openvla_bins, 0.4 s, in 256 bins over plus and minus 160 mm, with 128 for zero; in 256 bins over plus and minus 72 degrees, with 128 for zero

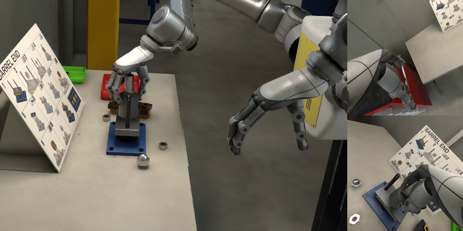R -127 -51 1460, -8 89 45, -92 11 -38, 44, tips 13 19 134, 26 79 135, 7 80 136, -11 45 61. L 167 46 911, -8 89 44, 99 1 15, 104, tips 9 10 133, 25 -112 135, 7 -113 135, -11 -113 131. Base. Camera 750, 8 -89 -44

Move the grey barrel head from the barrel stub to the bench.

132 91 108 128 128 128 71 128 128 128 128 128 128 128 128 128 128 129 128 128 128 128 128 128 128 255 128 128 128 128 128 128 128 128 128 128 128 128 128 128 128
